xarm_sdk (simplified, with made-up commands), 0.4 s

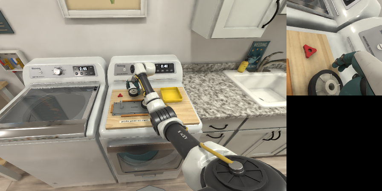R 664 -357 1025, 4 -2 -100, 95 32 3, 87, tips 15 -4 125, 24 97 126, 6 98 125, -10 40 66, -21 39 59. Base. Head -33 40. Camera 66 -51 1544, 64 -41 -65, -54 -84 0
arm.set_servo_cartesian([664.0, -356.7, 1025.3, 178.3, 1.5, 108.3])
arm.set_gripper_position(770)
arm.move_thumb(15.3, -4.3, 124.7)
arm.move_index(24.0, 97.4, 125.7)
arm.move_middle(5.9, 97.9, 125.3)
arm.move_ring(-10.0, 40.2, 66.0)
arm.move_little(-21.3, 38.9, 59.5)
base.move(0.0, 0.0, 0.0)
head.move(-32.8, 40.1)

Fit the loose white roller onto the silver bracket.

arm.set_servo_cartesian([664.2, -356.8, 1009.3, 178.3, 1.6, 108.3])
arm.set_gripper_position(685)
arm.move_thumb(15.4, 1.4, 124.8)
arm.move_index(24.0, 93.4, 125.7)
arm.move_middle(5.9, 92.9, 125.3)
arm.move_ring(-10.0, 40.2, 66.2)
arm.move_little(-20.8, 38.9, 58.9)
base.move(0.0, 0.2, 0.0)
